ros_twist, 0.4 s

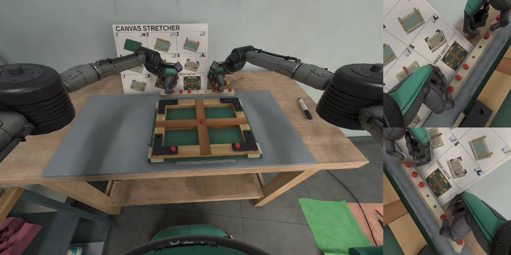R 703 -148 49, 0 1 -100, 90 43 1, 13, tips 17 27 107, 17 67 108, 7 43 74, -10 40 66, -21 39 60. L 702 54 47, 0 0 -100, -91 43 0, 13, tips 18 -27 106, 18 -67 108, 6 -43 74, -10 -40 66, -21 -39 60. Base. Head -3 46. Camera 113 -4 463, 64 -4 -77, -5 -100 0

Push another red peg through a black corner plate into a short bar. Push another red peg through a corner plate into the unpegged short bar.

right_twist: {linear: {x: 0.000, y: -0.003, z: -0.035}, angular: {x: -0.02, y: 0.00, z: -0.01}}
right_gripper: {position: 0.014}
right_thumb: {thumb_x: 0.000, thumb_y: 0.000, thumb_z: 0.000}
right_index: {index_x: 0.000, index_y: 0.000, index_z: 0.000}
right_middle: {middle_x: 0.000, middle_y: 0.000, middle_z: 0.000}
right_ring: {ring_x: 0.000, ring_y: 0.000, ring_z: 0.000}
right_little: {little_x: 0.000, little_y: 0.000, little_z: 0.000}
left_twist: {linear: {x: 0.002, y: 0.000, z: -0.033}, angular: {x: 0.00, y: -0.02, z: 0.00}}
left_gripper: {position: 0.013}
left_thumb: {thumb_x: 0.000, thumb_y: 0.000, thumb_z: 0.000}
left_index: {index_x: 0.000, index_y: 0.000, index_z: 0.000}
left_middle: {middle_x: 0.000, middle_y: 0.000, middle_z: 0.000}
left_ring: {ring_x: 0.000, ring_y: 0.000, ring_z: 0.000}
left_little: {little_x: 0.000, little_y: 0.000, little_z: 0.000}
cmd_vel: {linear: {x: 0.000, y: 0.000}, angular: {z: 0.000}}
head: {pan: 0.00, tilt: 0.00}
